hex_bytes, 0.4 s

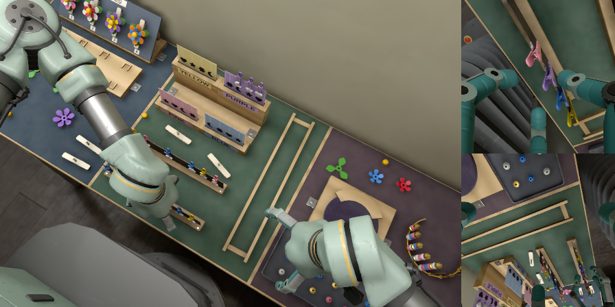R 140 699 83, -11 98 14, -99 -9 -14, 135, tips 0 -76 146, 65 37 147, -65 38 146. L -129 808 180, 0 100 0, 50 0 87, 47, tips 0 31 147, 27 -16 146, -28 -15 146. Base. Camera 897, 3 93 36, 100 -3 0

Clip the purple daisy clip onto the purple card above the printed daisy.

8008008008008008000C28008008008008008008008008007FA80F80B8058067FDAA8800800800800800800800800800800800800
